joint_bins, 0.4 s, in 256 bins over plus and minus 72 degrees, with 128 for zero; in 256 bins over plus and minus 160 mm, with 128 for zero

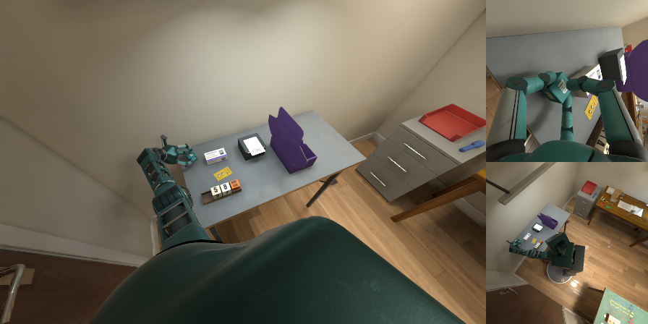R joints 6 47 40 -32 -53 143, 661 -225 854, -6 -81 -58, -89 -22 41, 27, tips 0 -29 152, 7 4 144, -26 15 152. Torso joints 632. Base. Head -44 54. Camera 83 -51 1518, 42 -41 -81, -69 -72 0

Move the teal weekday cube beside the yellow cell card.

129 122 149 138 116 109 21 128 128 128 128 128 128 128 128 128 128 128 128 128 128 128
